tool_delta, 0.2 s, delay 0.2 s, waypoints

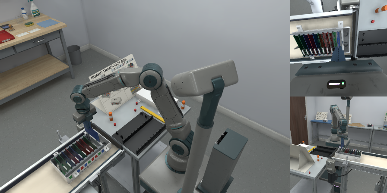R -309 864 771, 0 100 0, 66 0 75, 1. Base. Camera 1090, 0 65 76, 100 1 0

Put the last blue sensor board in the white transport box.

R500500513501501500499 B500500500
